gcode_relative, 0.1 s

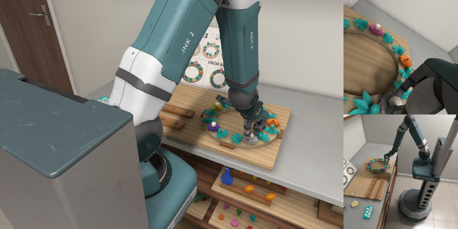R 499 -120 65, 4 7 -100, 92 -40 1, 9, tips 15 30 124, 16 65 126, 7 43 71. Base. Camera -195 -259 595, 69 46 -56, 54 -84 -3

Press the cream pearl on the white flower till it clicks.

G91 G1 X0.0 Y0.0 Z3.5 A0.0 B0.0 C0.0 S8.8
M100 (middle) -0.4 0.4 1.5
